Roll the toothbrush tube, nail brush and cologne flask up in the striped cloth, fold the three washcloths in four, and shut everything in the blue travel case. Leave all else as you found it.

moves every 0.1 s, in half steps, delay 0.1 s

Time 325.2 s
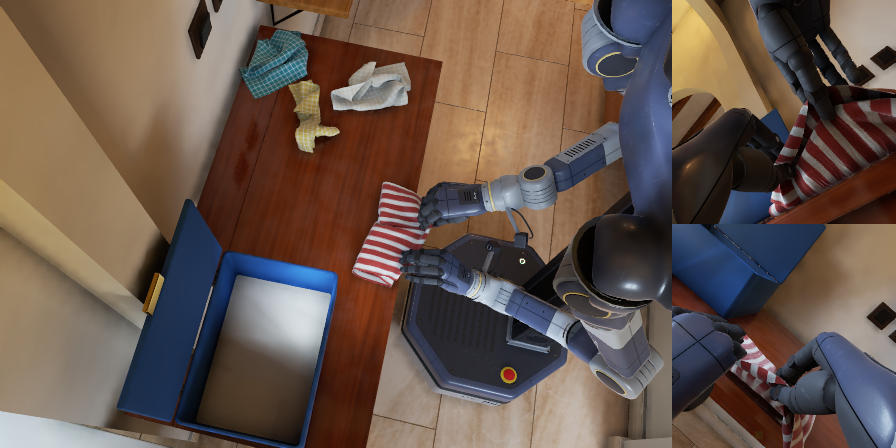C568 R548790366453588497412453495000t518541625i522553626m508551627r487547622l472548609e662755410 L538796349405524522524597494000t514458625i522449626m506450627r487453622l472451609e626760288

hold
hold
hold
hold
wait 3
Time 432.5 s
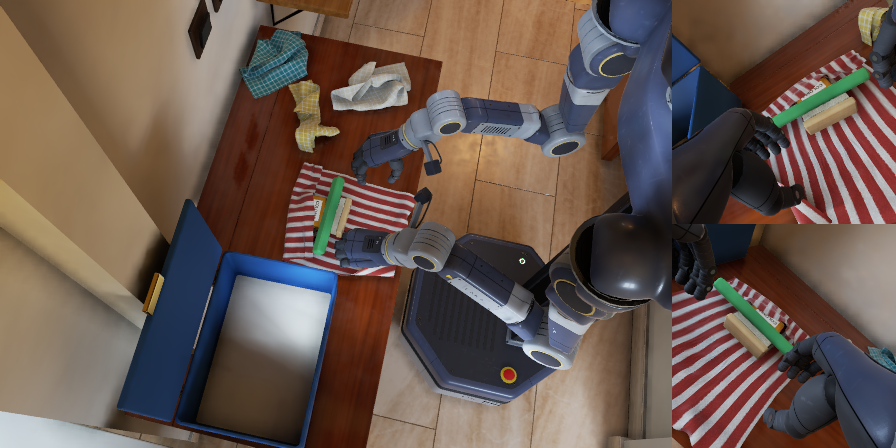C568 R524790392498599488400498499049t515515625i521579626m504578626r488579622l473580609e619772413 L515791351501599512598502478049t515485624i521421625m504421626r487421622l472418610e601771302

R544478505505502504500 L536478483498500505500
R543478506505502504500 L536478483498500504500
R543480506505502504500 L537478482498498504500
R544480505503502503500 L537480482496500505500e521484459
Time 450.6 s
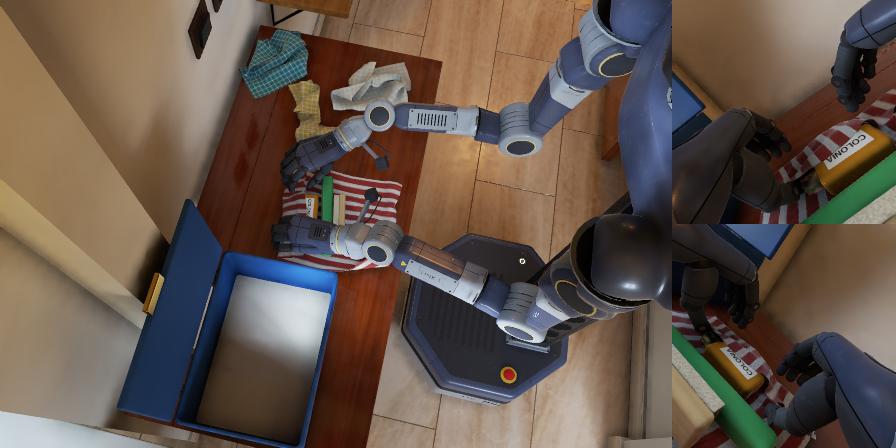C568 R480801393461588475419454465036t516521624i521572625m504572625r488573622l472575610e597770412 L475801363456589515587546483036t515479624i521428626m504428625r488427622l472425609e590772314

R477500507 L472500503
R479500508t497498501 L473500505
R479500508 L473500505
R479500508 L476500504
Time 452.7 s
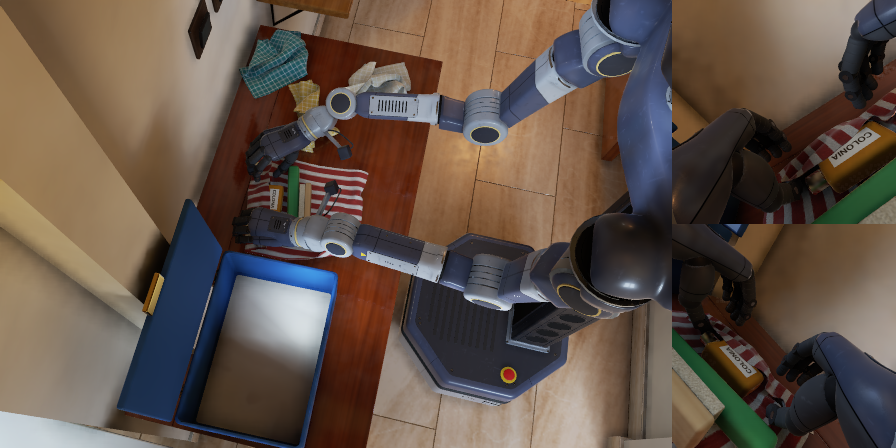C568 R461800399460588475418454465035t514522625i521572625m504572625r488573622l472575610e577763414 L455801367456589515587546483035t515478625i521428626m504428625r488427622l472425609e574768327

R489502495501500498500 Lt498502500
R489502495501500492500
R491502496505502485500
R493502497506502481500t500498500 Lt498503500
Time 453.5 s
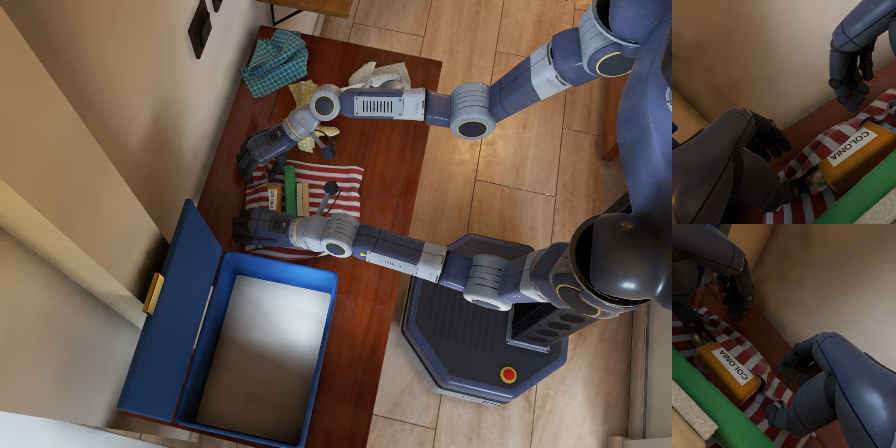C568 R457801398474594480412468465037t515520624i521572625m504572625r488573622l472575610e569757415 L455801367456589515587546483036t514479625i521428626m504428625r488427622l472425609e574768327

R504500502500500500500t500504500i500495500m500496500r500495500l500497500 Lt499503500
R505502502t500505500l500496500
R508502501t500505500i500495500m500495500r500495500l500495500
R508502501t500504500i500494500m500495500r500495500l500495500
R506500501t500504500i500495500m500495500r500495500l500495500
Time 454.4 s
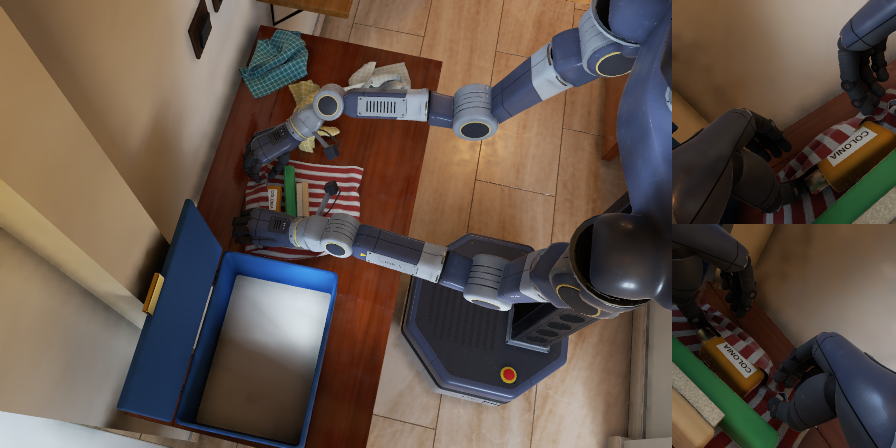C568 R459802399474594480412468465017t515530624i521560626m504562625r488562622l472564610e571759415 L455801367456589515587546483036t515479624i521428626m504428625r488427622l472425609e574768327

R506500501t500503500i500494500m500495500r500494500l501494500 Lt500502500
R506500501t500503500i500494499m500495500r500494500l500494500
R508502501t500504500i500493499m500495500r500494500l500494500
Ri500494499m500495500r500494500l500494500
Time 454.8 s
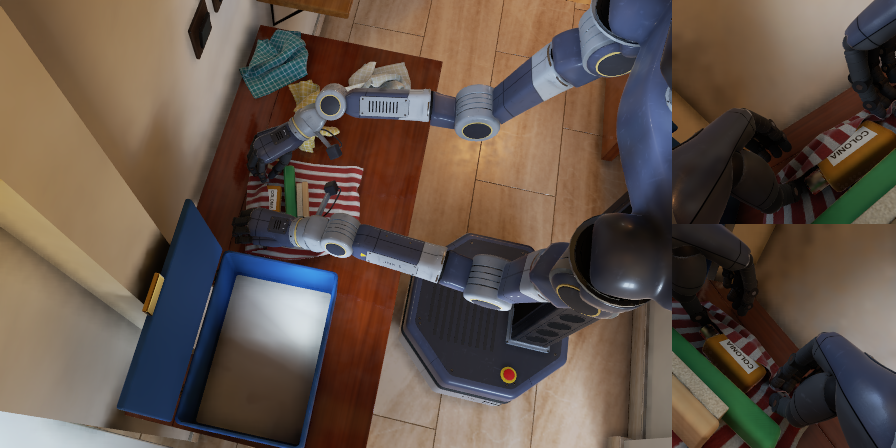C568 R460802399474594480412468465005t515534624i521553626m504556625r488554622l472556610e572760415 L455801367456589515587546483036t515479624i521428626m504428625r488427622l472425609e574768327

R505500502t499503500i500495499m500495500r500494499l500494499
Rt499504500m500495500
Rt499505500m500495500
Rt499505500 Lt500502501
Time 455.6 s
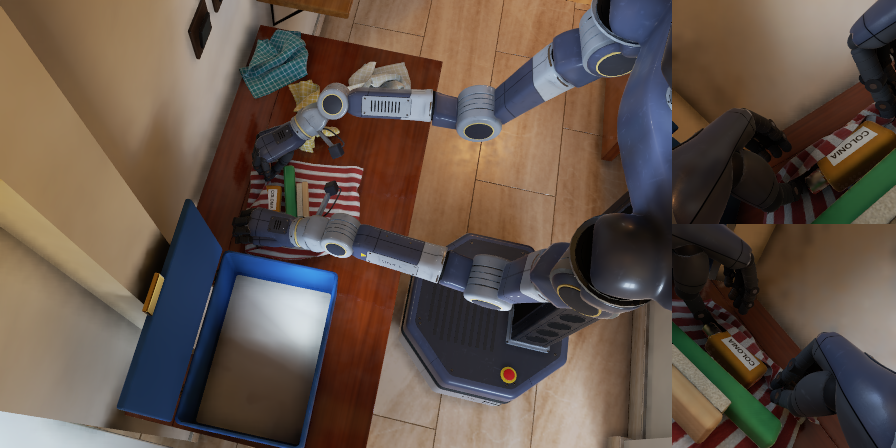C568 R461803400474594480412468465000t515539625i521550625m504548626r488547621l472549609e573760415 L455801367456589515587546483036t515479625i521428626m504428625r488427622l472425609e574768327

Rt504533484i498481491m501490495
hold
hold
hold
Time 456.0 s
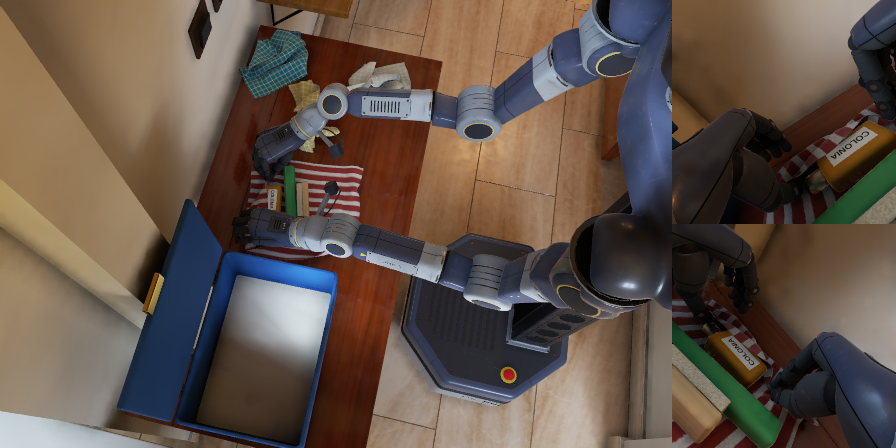C568 R461803400474594480412468465000t516541625i521549625m507547626r488547621l472549609e573760415 L455801367456589515587546483036t515479625i521428626m504428625r488427622l472425609e574768327

Rm498491494
Lt500502500
R501496498
R498490499
R497482503
R496478505
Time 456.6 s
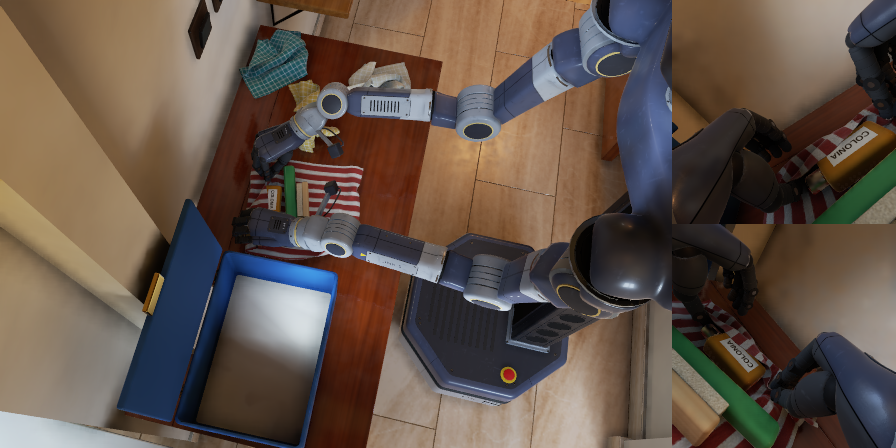C568 R461801400474594480412468465000t516541625i521549625m508547625r488547621l472549609e573760415 L455801367456589515587546483036t515479624i521428626m504428625r488427622l472425609e574768327

R497480503
R497482501
R497484501
hold
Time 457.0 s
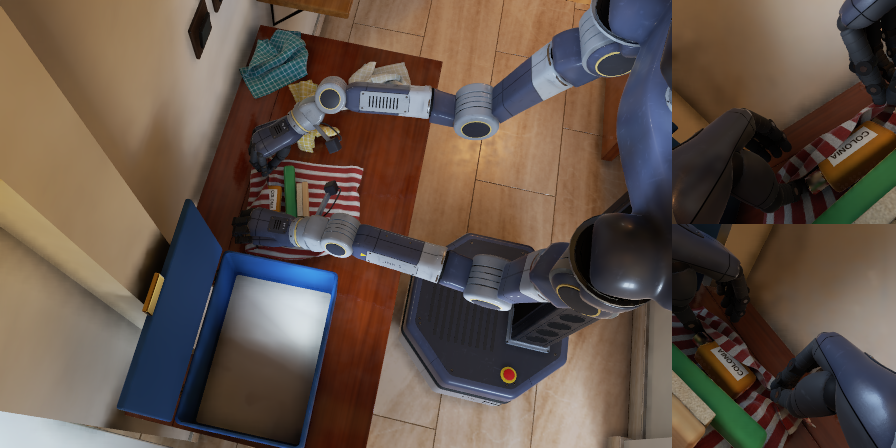C568 R460797400474594480412468465000t516540625i521549625m507547625r488547621l472549609e572759416 L455801367456589515587546483036t515479624i521428626m504428625r488427622l472425609e574768327

R500496500
hold
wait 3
R504498500
hold
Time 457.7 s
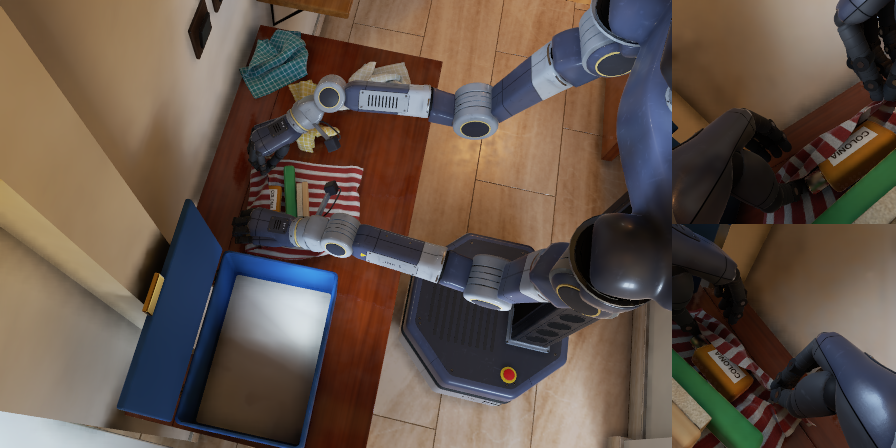C568 R459797400474594480412468465000t516540625i521549625m507547625r488547621l472549609e571759416 L455801367456589515587546483036t515479624i521428626m504428625r488427622l472425609e574768327

R502498501
Lt500501500
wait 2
R495494502495502496500
R487488505490504493500
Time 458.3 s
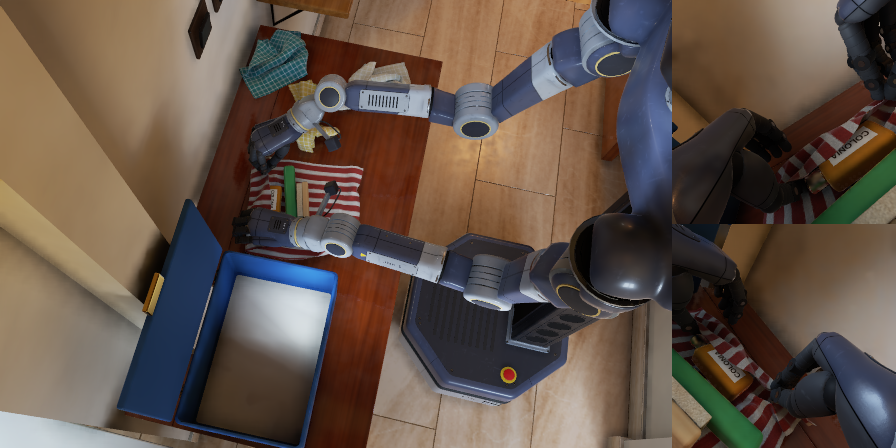C568 R459797400474594479412468465000t516540625i521549625m507547625r488547621l472549609e572759416 L455801367456589515587546483036t515479624i521428626m504428625r488427622l472425609e574768327

R483486508488504492500
R485488509489504491500
R486488507491504491500
R485488504491506491500 Lt500502501
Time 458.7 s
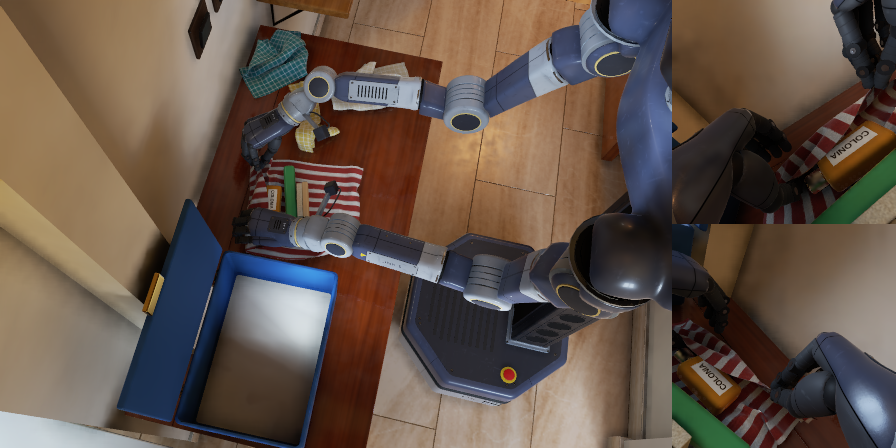C568 R456794402480594472409472471000t516540625i521549625m507547625r488547621l472549609e566755417 L455801367456589515587546483036t515479624i521428626m504428625r488427622l472425609e574768327

R484488506489506491500
R486486507488504492500
R486486507488504492500
R486488507491504491500
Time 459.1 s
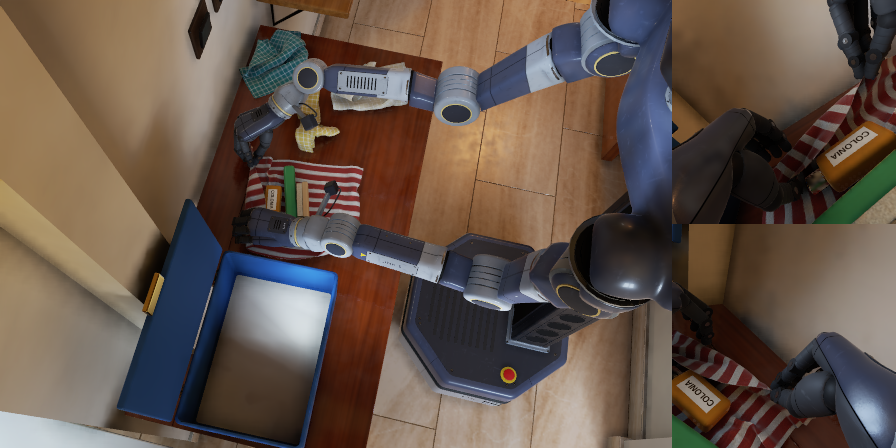C568 R452792403485592465406476476000t516540625i521549625m507547625r488547621l472549609e561749418 L455801367456589515587546483036t515479625i521428626m504428625r488427622l472425609e574768327

hold
R500496500498502499500 Lt500502500
R503498499
hold
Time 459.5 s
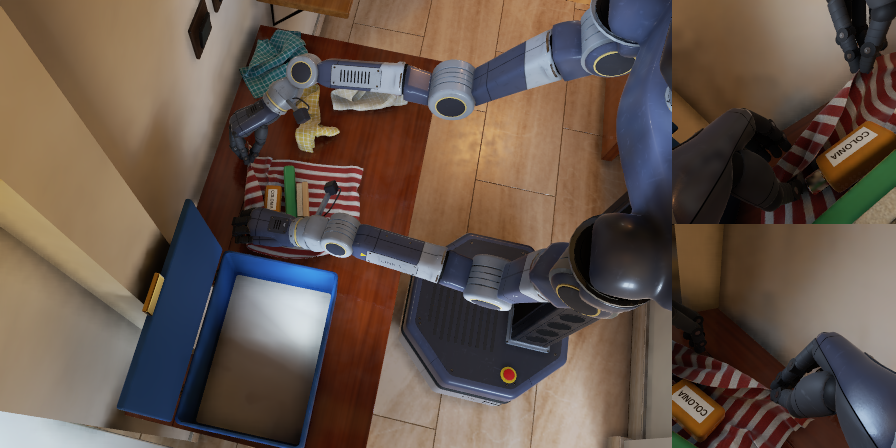C568 R450791404487591462405478479000t516540625i521549625m507547625r488547621l472549609e557746419 L455801367456589515587546483036t515479625i521428626m504428625r488427622l472425609e574768327

hold
R494502499501502503500 Lt500502500
R486506502502504505500
R482506501503504508500
R482504501502504510500
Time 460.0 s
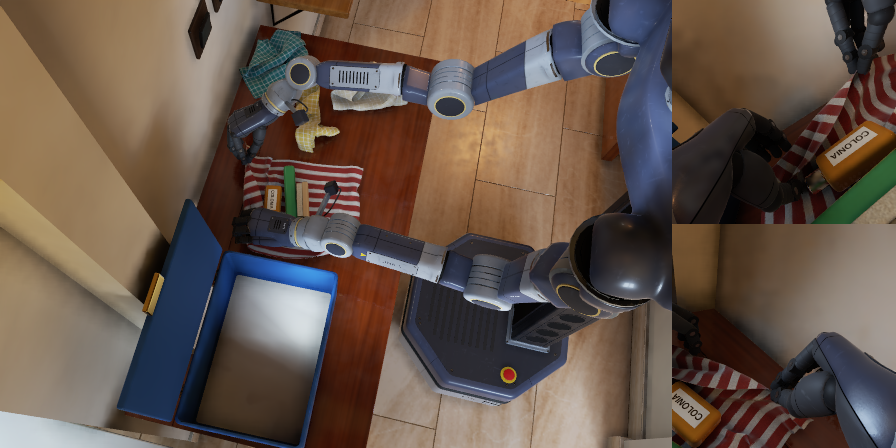C568 R448791404485591462405476481000t516540625i521549625m507546625r488547621l472549609e556745419 L455801367456589515587546483036t515478624i521428626m504428625r488427622l472425609e574768327

R482504501503504508500
R484506501503504508500
R482504501503504508500
R484504501503504508500
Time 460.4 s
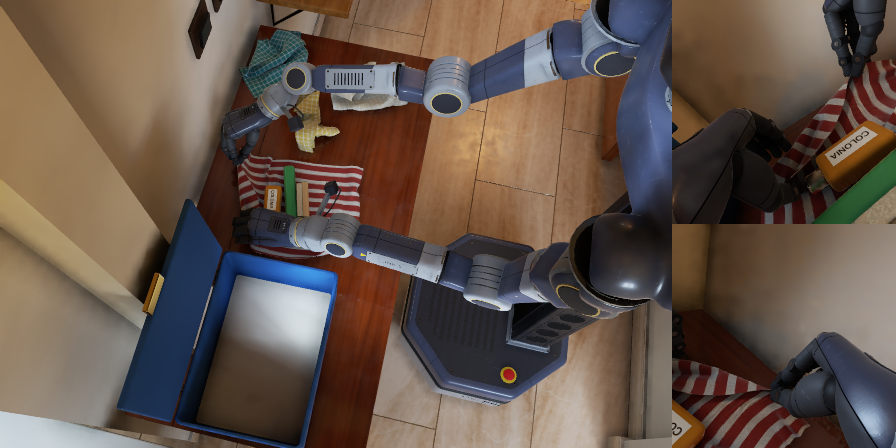C568 R443793405478591465406470483000t516540625i521549625m507546625r488547621l472549609e554742419 L455801367456589515587546483036t515479624i521428626m504428625r488427622l472425609e574768327

hold
Lt500503500
R503498499
hold
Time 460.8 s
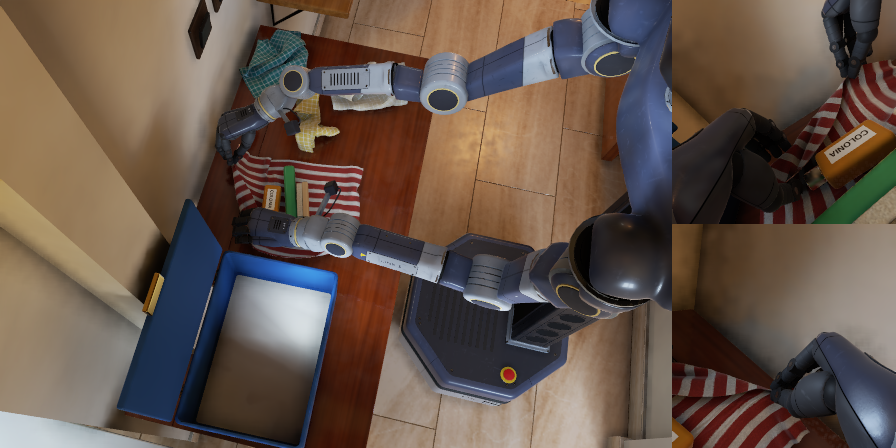C568 R441794405474591466407467484000t516540625i521549625m507546625r488547621l472549609e552739419 L455801367456589515587546483036t515479624i521428626m504428625r488427622l472425609e574768327

hold
hold
hold
R506496501
hold
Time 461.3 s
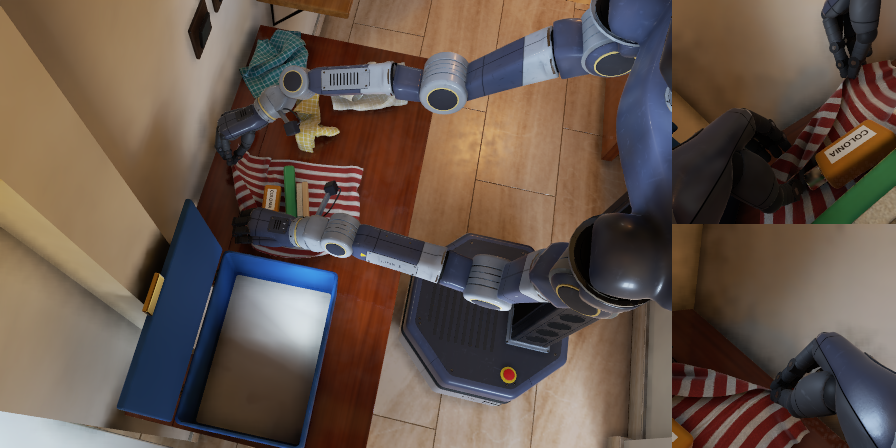C568 R441794405474591466407467484000t516540625i521549625m507546625r488547621l472549609e552739419 L455801367456589515587546483036t515479624i521428626m504428625r488427622l472425609e574768327

hold
Lt499502500
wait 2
L503496499501500503500t499512501i500491500m500491500r500492500l500492500
L504494500500500504500t499521500i500484500m500485500r500487500l500485500
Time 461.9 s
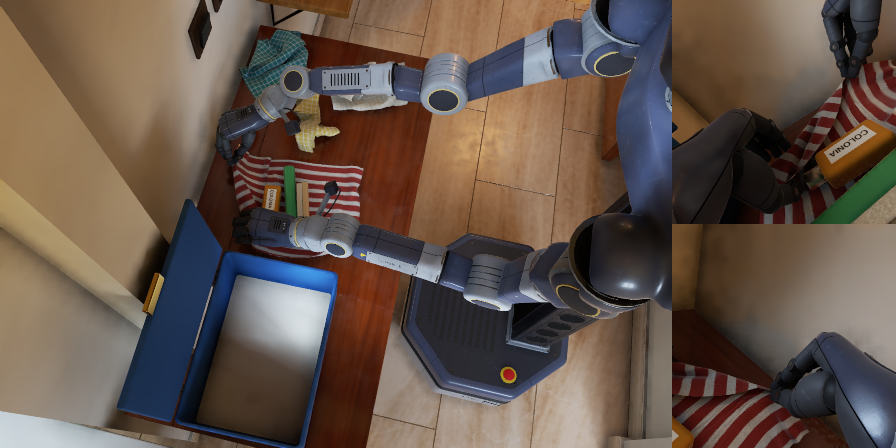C568 R441794405474591466407467484000t516540625i521549625m507546625r488547621l472549609e553740418 L455801367456589515587546483036t515479624i521428626m504428626r488427622l472425609e574768327

L504492500501500507500t499522500r500487500
L505496498501500507500t499520498
L505498498500498504500t499516498
L505498498500498504500
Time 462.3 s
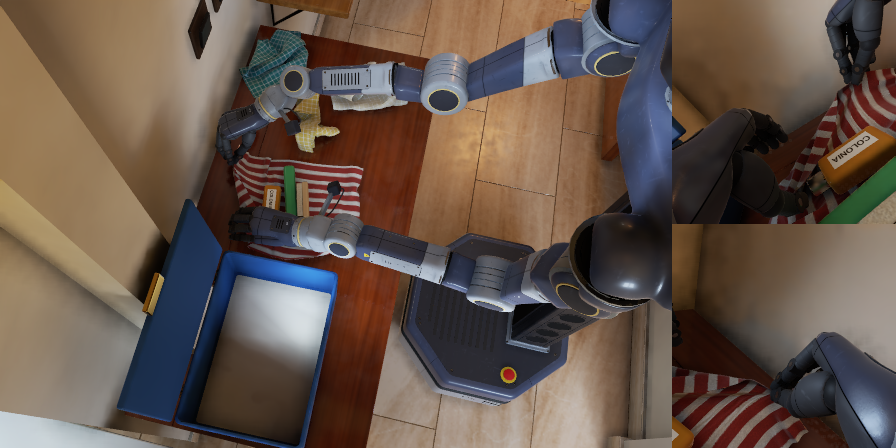C568 R441794405474591466407467484000t516540625i521549625m507546625r488547621l472549609e553740418 L455798367452586516585550484066t516494624i521413626m504413625r487413622l472410609e575769327

L503498499501500507500
R504496500 L502498501502500510500t498508499
L502498501502500510500t497506499
L500498500502500510500t498503499
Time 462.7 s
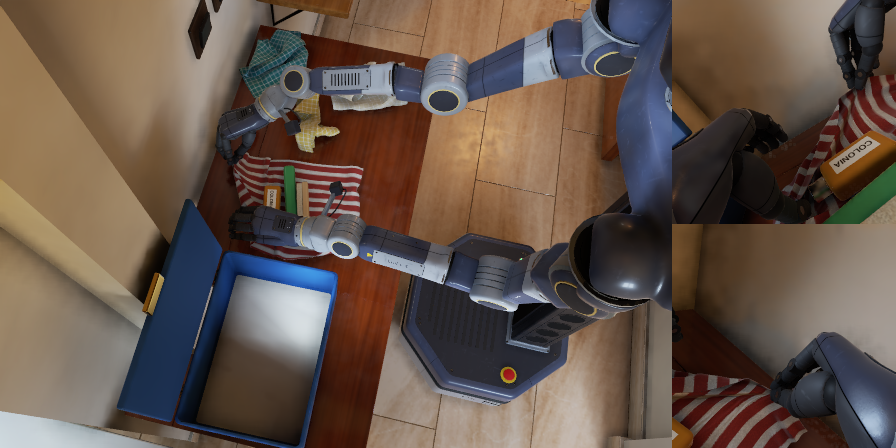C568 R441794405474591466407468484000t516540625i521549625m507546625r488547621l472549609e553740418 L455797367447583516582555485073t516501624i521412626m504413625r487413622l472410609e577769327

L500498500502500510500t498501499
L502498501500500509500t498499500
L501496507t498497500
L501496516501500503500t499496500
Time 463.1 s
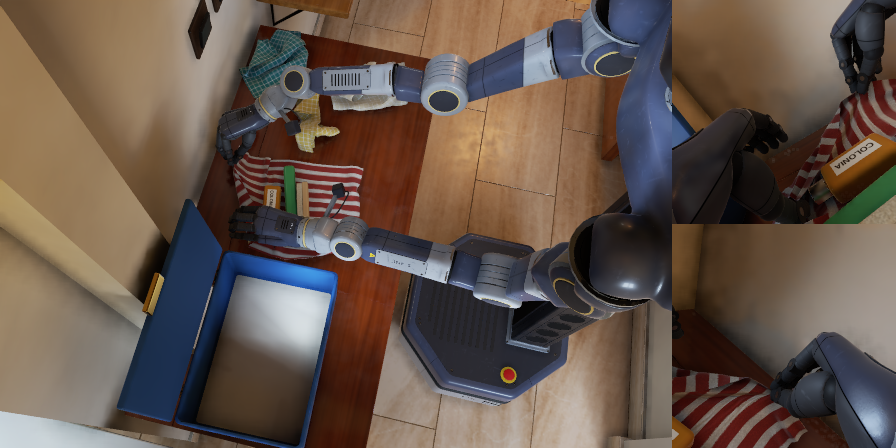C568 R441794405474591466407468484000t516540625i521549625m507546625r488547621l472549609e553740418 L455797367442580517579560486072t514500623i521412626m504413625r487413622l472410609e579769328

L502498519t500495501
L503498517t501496501
L503496517t501497501
L503498517
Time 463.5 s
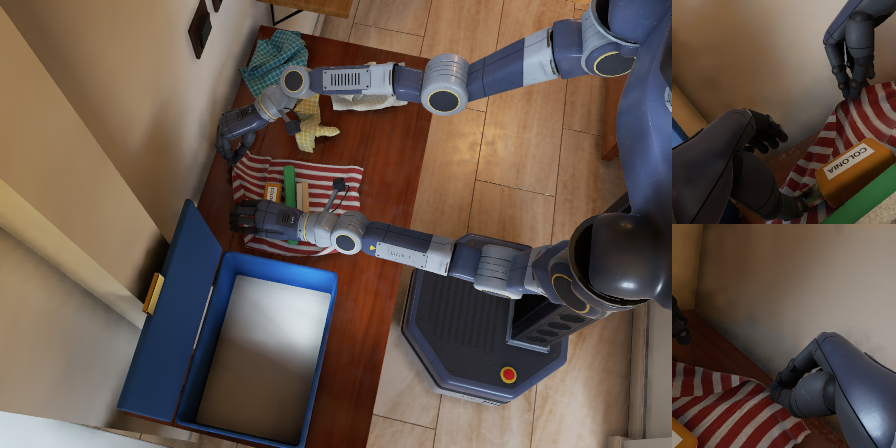C568 R441794405474591466407467484000t516540625i521549625m507546625r488547621l472549609e553740418 L455797371442579517578561486068t514495624i521412626m504413625r487413622l472410609e579768332

L503498517
L503498517t501499500
L502498519
L503498517
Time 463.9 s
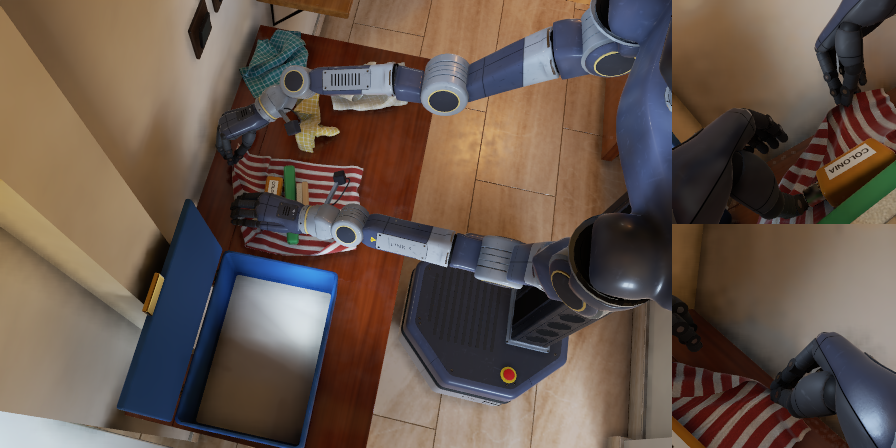C568 R441794405474591466407467484000t516540625i521549625m507546625r488547621l472549609e553740418 L455797375441579517578561486066t514494624i521412626m504413625r487413622l472410609e580767337

L503498517
L503498517
L503500517
L502500514
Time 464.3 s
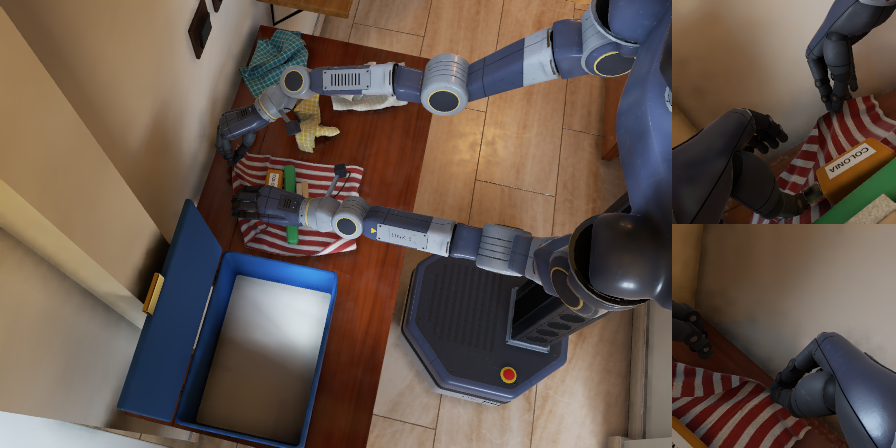C568 R441794405474591466407467484000t516540625i521549625m507546625r488547621l472549609e553740418 L456797379441579517578561486066t515494624i521412626m504413625r487413622l472410609e580764342

L502498510
hold
hold
hold
hold
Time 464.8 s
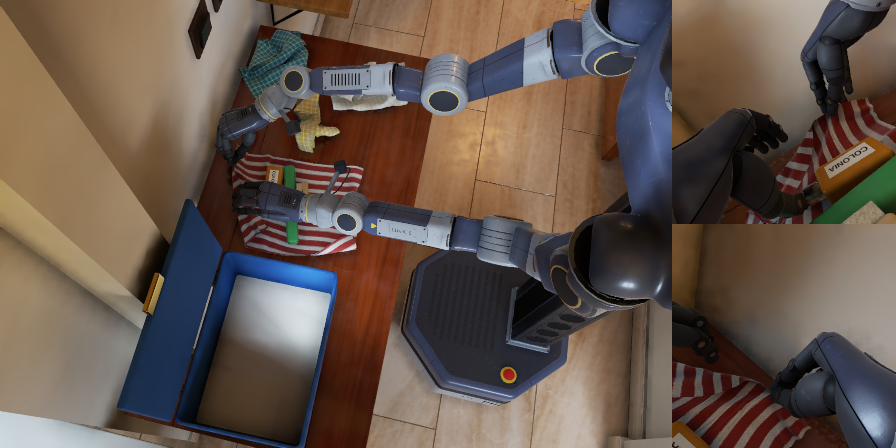C568 R441794405474591466407467484000t516540625i521549625m507546625r488547621l472549609e553740418 L456797381441579517578561486066t515494624i521412626m504413625r487413622l472410609e580762346

L503498499
hold
L503496497
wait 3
L495498491
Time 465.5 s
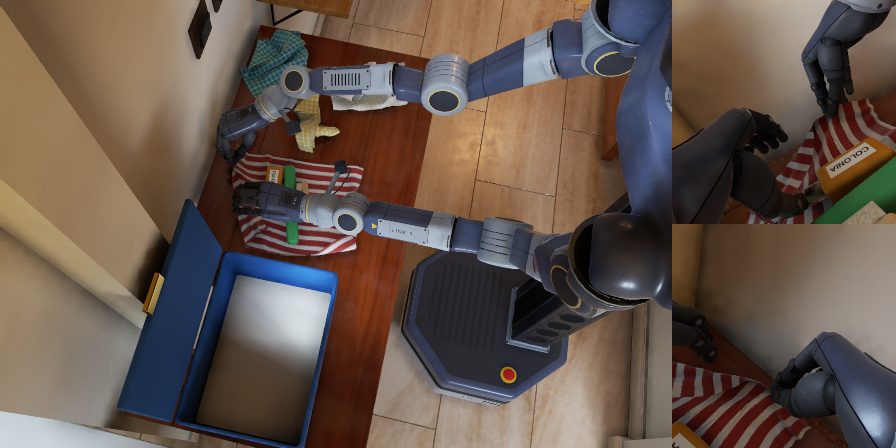C568 R441794405474591466407467484000t516540625i521549625m507546625r488547621l472549609e553740418 L456796381441579517578561486066t515494624i521412626m504413625r487413622l472410609e580763345

L492498483
L491500481
L489500480
L491500481
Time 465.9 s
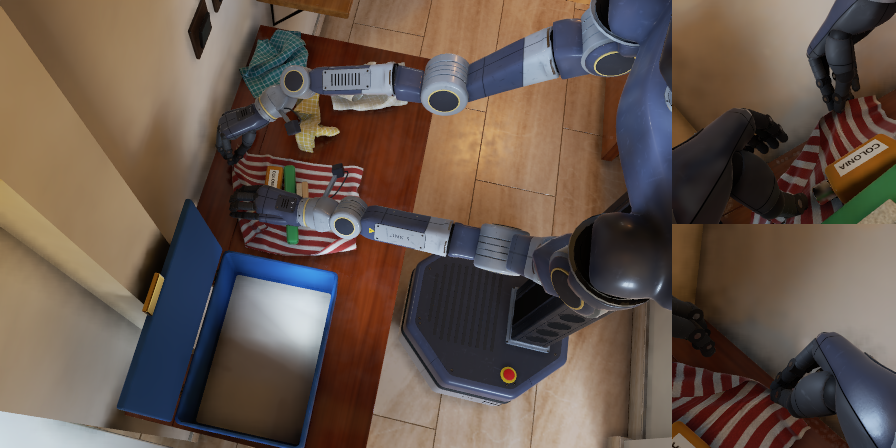C568 R441794405474591466407467484000t516540625i521549625m507546625r488547621l472549609e553740418 L454796378441579517578561486066t515494624i521412626m504413625r487413622l472410609e578764342

L491498481
L491496481
L491498481
L487498485
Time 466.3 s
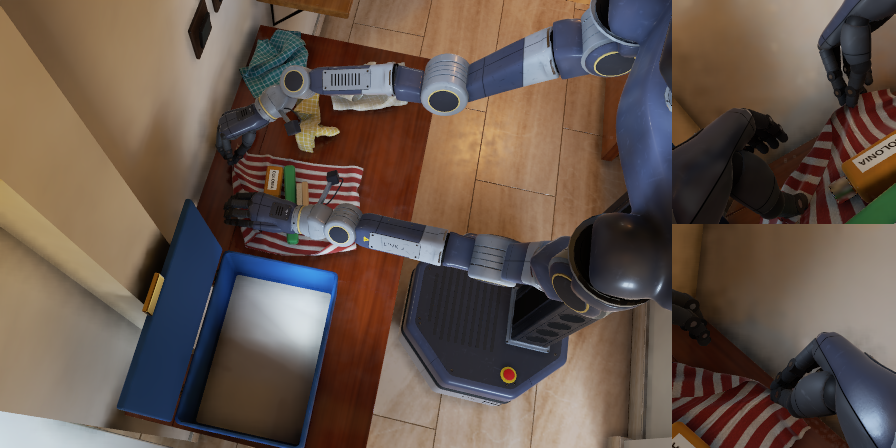C568 R441794405474591466407467484000t516540625i521549625m507546625r488547621l472549609e553740418 L452797374441579517578561486066t515494624i521412626m504413625r487413622l472410609e576766337

L485498489
L484498491
L485498489
L485498489
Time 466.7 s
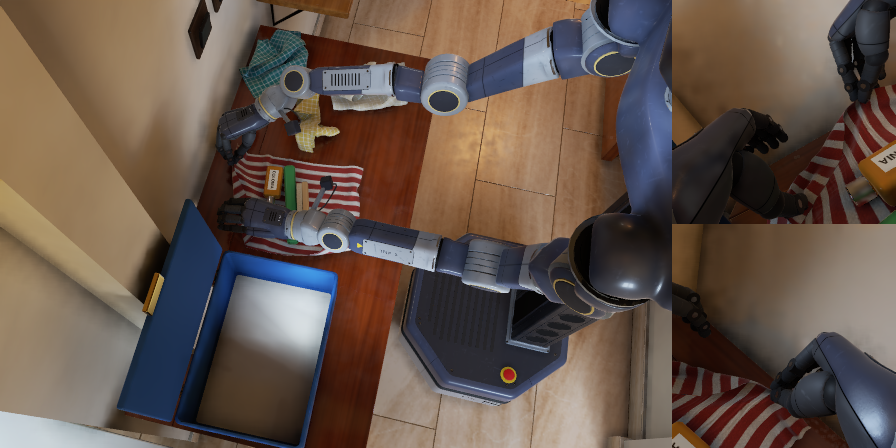C568 R441794405474591466407467484000t516540625i521549625m507546625r488547621l472549609e553740418 L448797371441579517578561486066t515494624i521412626m504413625r487413622l472410609e572766334

L487498490
L486498492
L486496492
L493486492498498495500
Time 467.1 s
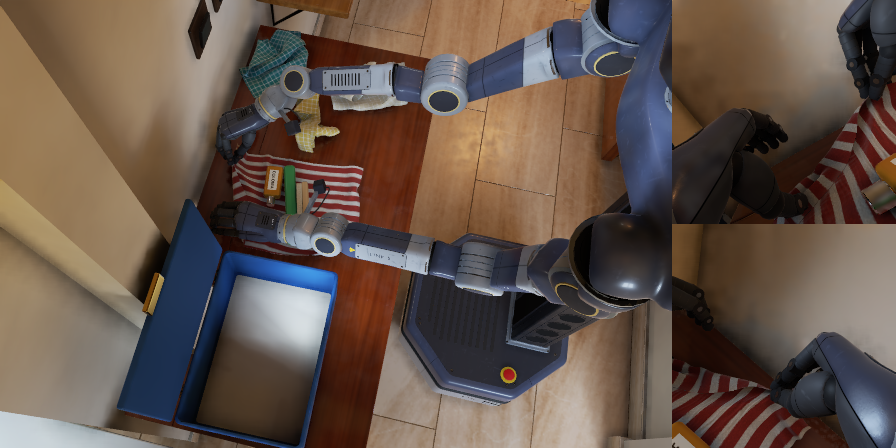C568 R441794405474591466407467484000t516540625i521549625m507546625r488547621l472549609e553740418 L444797369441579517578561486066t515494624i521412626m504413625r487413622l472410609e569765333

L501476498499496488500
L504470502498496486500
L505472502497498488500
L506484501499498493500
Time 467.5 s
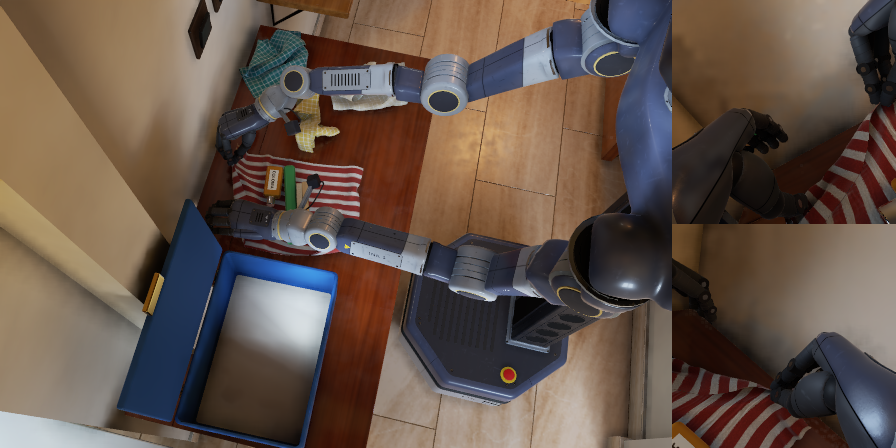C568 R441794405474591466407467484000t516540625i521549625m507546625r488547621l472549609e553740418 L444793369447583515583555487066t515494624i521412626m504413625r487413622l472410609e566765331

L504494500e494498495
L502498501e494498495
hold
hold
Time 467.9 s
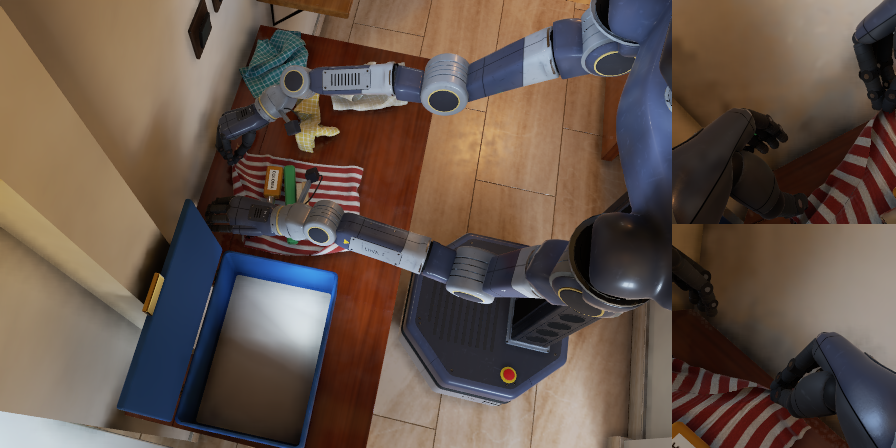C568 R441794405474591466407467484000t516540625i521549625m507546625r488547621l472549609e553740418 L444791369450585514584552487066t515494624i521412626m504413625r487413622l472410609e565765330

hold
L523494504500498491500t500495500i500507500m500505500r500505500l500506500
L542490508499494482500i500510500
L550488510501492478500t500495500m500505500r500505500l500506500
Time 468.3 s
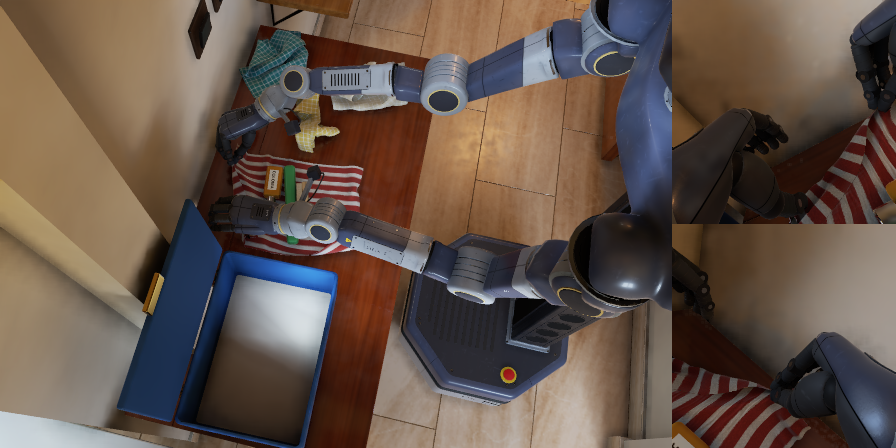C568 R441794405474591466407468484000t516540625i521549625m507546625r488547621l472549609e553740418 L447790369454588513587548488061t515491624i521416626m504415626r488415622l472414609e566765330

L549488509501492478500t500496500m500505500r500505500l500505500
L548488511501494478500t500496500m500505500r500505500
L546490510501494478500t500496500
L547490508499492478500i500502500m500501500
